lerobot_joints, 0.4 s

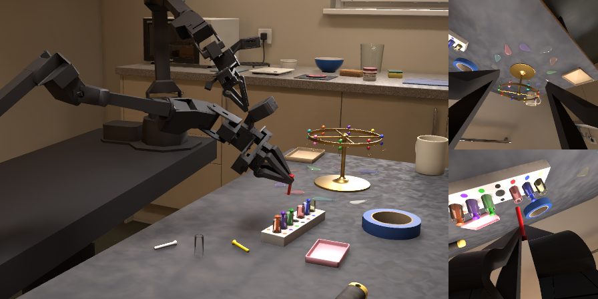R joints 57 53 51 -57 51 93, 539 18 104, 83 7 -56, 4 98 18, 5. L joints 48 -8 116 -34 61 77, 368 276 202, 52 15 -84, -27 96 0, 66. Camera 789 -1101 433, -32 92 -23, 94 33 1
{"right_j1.pos": 56.7, "right_j2.pos": 53.3, "right_j3.pos": 50.9, "right_j4.pos": -57.4, "right_j5.pos": 50.9, "right_j6.pos": 92.9, "right_grip.pos": 7, "left_j1.pos": 47.9, "left_j2.pos": -8.2, "left_j3.pos": 116.0, "left_j4.pos": -33.8, "left_j5.pos": 60.9, "left_j6.pos": 77.1, "left_grip.pos": 100}

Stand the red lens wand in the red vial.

{"right_j1.pos": 57.9, "right_j2.pos": 60.9, "right_j3.pos": 43.6, "right_j4.pos": -69.5, "right_j5.pos": 51.9, "right_j6.pos": 89.6, "right_grip.pos": 0, "left_j1.pos": 47.9, "left_j2.pos": -8.2, "left_j3.pos": 116.1, "left_j4.pos": -33.8, "left_j5.pos": 60.9, "left_j6.pos": 77.1, "left_grip.pos": 100}
